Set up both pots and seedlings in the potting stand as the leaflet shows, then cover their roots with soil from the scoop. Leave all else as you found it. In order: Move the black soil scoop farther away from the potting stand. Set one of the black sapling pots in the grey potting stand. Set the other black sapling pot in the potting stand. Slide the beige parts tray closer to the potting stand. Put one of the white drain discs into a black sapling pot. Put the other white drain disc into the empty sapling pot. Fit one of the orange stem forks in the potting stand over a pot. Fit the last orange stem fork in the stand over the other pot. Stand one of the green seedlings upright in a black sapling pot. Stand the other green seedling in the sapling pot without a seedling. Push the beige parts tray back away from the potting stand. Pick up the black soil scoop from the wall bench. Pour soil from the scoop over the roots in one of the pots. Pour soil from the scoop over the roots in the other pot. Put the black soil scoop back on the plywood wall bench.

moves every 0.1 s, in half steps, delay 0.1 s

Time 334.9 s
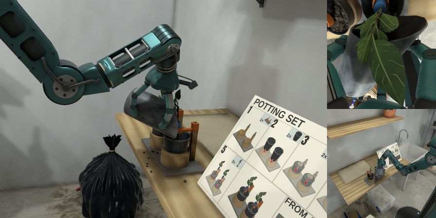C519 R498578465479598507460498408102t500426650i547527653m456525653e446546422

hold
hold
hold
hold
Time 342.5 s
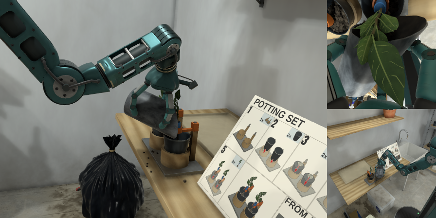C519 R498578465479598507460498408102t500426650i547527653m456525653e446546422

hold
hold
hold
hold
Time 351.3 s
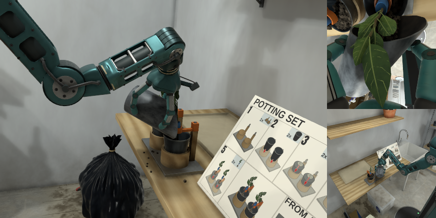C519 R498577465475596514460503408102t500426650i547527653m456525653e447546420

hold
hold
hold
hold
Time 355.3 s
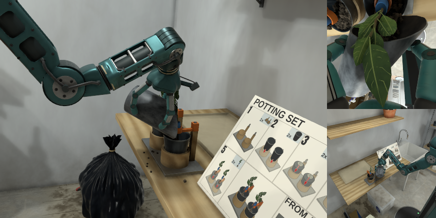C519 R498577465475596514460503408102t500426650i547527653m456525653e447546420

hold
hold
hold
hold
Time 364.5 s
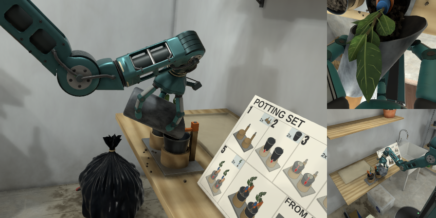C519 R501576459468594508493506400102t500426650i547527653m456525653e456539419

hold
hold
hold
hold
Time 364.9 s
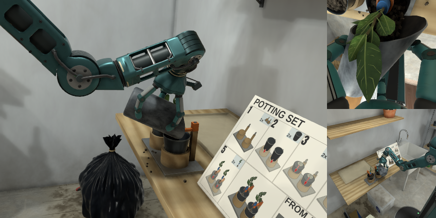C519 R501576459468594508493506400102t500426650i547527653m456525653e456539419

hold
hold
hold
hold
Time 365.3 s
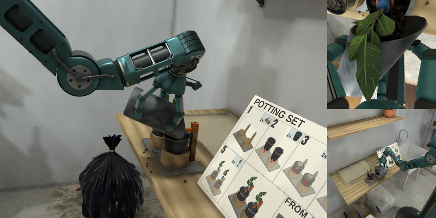C519 R501576459468594508493506400102t500426650i547527653m456525653e456539419

hold
hold
hold
hold
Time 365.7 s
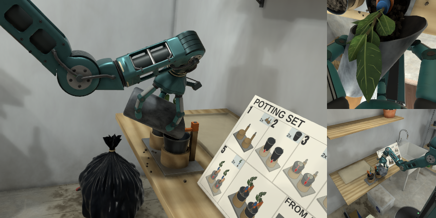C519 R501576459468594508493506400102t500426650i547527653m456525653e456539419

hold
hold
hold
hold
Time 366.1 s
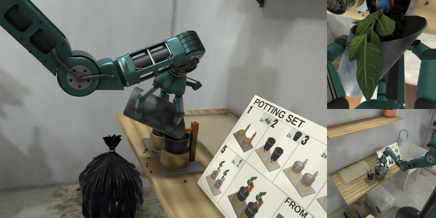C519 R501576459468594508493506400102t500426650i547527653m456525653e456539419

hold
hold
hold
hold
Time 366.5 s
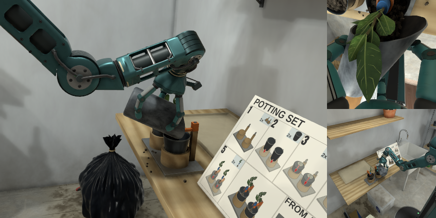C519 R501576459468594508493506400102t500426650i547527653m456525653e456539419

hold
hold
hold
hold
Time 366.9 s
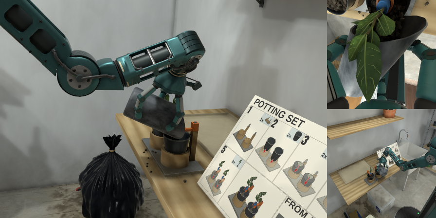C519 R501576459468594508493506400102t500426650i547527653m456525653e456539419

hold
hold
hold
hold
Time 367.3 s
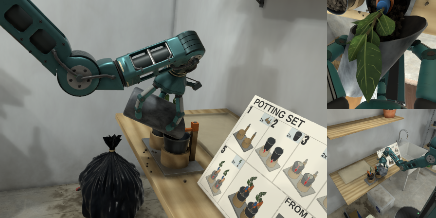C519 R501576459468594508493506400102t500426650i547527653m456525653e456539419

hold
hold
hold
hold
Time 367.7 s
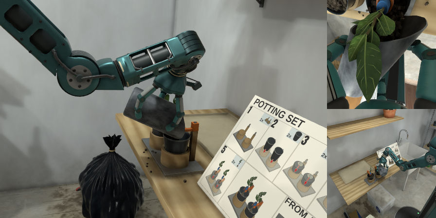C519 R501576459468594508493506400102t500426650i547527653m456525653e456539419

hold
hold
hold
hold
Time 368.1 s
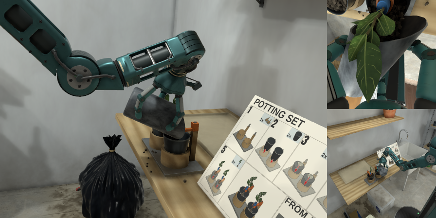C519 R501576459468594508493506400102t500426650i547527653m456525653e456539419

hold
hold
hold
hold
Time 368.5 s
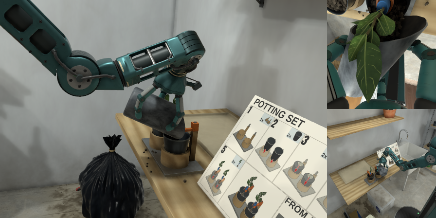C519 R501576459468594508493506400102t500426650i547527653m456525653e456539419

hold
hold
hold
hold
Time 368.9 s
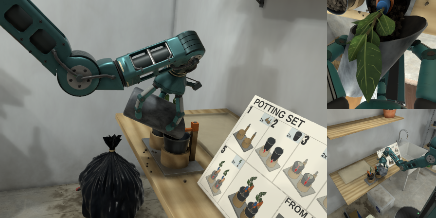C519 R501576459468594508493506400102t500426650i547527653m456525653e456539419

hold
hold
hold
hold
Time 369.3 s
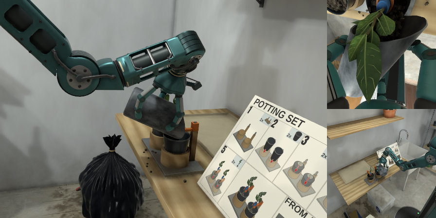C519 R501576459468594508493506400102t500426650i547527653m456525653e456539419

hold
hold
hold
hold
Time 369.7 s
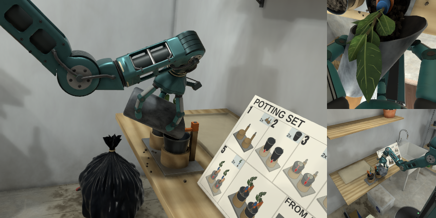C519 R501576459468594508493506400102t500426650i547527653m456525653e456539419

hold
hold
hold
hold
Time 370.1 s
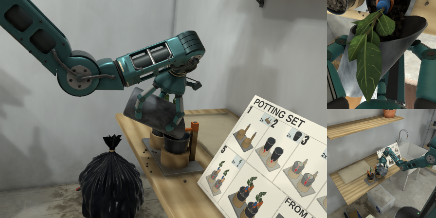C519 R501576459468594508493506400102t500426650i547527653m456525653e456539419

hold
hold
hold
hold
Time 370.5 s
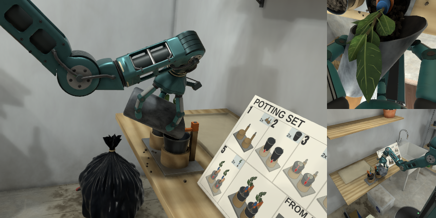C519 R501576459468594508493506400102t500426650i547527653m456525653e456539419

hold
hold
hold
hold
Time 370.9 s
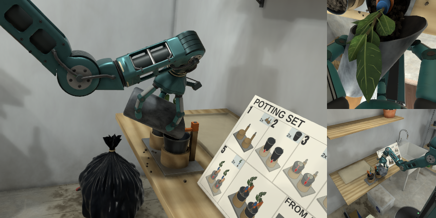C519 R501576459468594508493506400102t500426650i547527653m456525653e456539419

hold
hold
hold
hold
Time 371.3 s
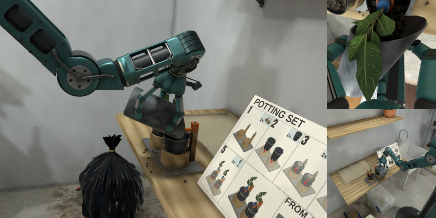C519 R501576459468594508493506400102t500426650i547527653m456525653e456539419

hold
hold
hold
hold
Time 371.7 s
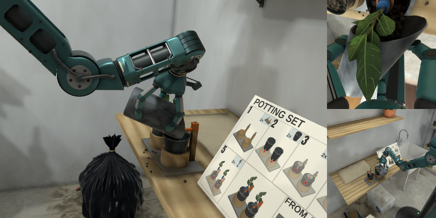C519 R501576459468594508493506400102t500426650i547527653m456525653e456539419

hold
hold
hold
hold
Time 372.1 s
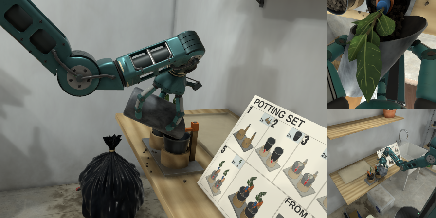C519 R501576459468594508493506400102t500426650i547527653m456525653e456539419

hold
hold
hold
hold
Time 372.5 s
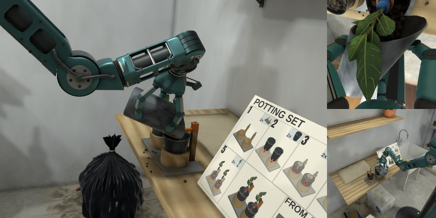C519 R501576459468594508493506400102t500426650i547527653m456525653e456539419

hold
hold
hold
hold
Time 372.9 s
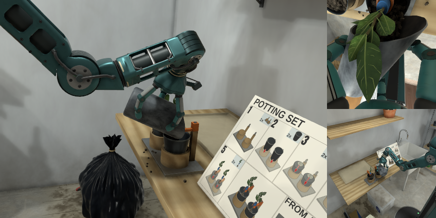C519 R501576459468594508493506400102t500426650i547527653m456525653e456539419

hold
hold
hold
hold
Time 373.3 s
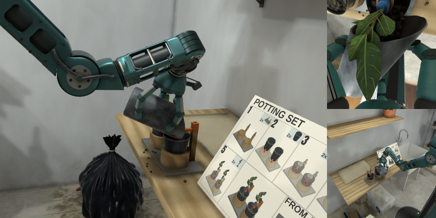C519 R501576459468594508493506400102t500426650i547527653m456525653e456539419

hold
hold
hold
hold
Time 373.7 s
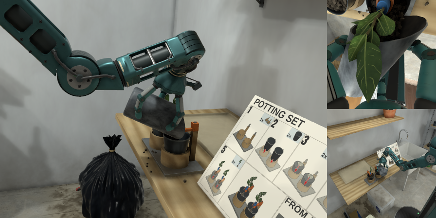C519 R501576459468594508493506400102t500426650i547527653m456525653e456539419

hold
hold
hold
hold
